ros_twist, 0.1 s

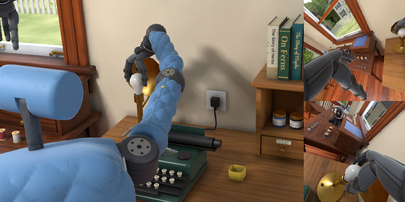R 726 -450 257, 0 1 -100, 92 38 0, 68, tips 17 4 123, 27 89 125, 6 89 125, -13 40 67. L 499 -12 534, 0 0 -100, -100 0 0, 96, tips 17 13 122, 29 -106 123, 6 -107 125, -18 -107 121. Camera -1012 70 911, 88 -29 -38, -34 -94 -6

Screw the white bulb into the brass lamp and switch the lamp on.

right_twist: {linear: {x: 0.001, y: 0.002, z: 0.000}, angular: {x: 0.00, y: 0.00, z: 0.00}}
right_gripper: {position: 0.068}
right_thumb: {thumb_x: 0.000, thumb_y: 0.000, thumb_z: 0.000}
right_index: {index_x: 0.000, index_y: 0.000, index_z: 0.000}
right_middle: {middle_x: 0.000, middle_y: 0.000, middle_z: 0.000}
right_ring: {ring_x: 0.000, ring_y: 0.000, ring_z: 0.000}
left_twist: {linear: {x: 0.000, y: 0.001, z: 0.000}, angular: {x: 0.00, y: 0.00, z: 0.00}}
left_gripper: {position: 0.096}
left_thumb: {thumb_x: 0.000, thumb_y: 0.000, thumb_z: 0.000}
left_index: {index_x: 0.000, index_y: 0.000, index_z: 0.000}
left_middle: {middle_x: 0.000, middle_y: 0.000, middle_z: 0.000}
left_ring: {ring_x: 0.000, ring_y: 0.000, ring_z: 0.000}
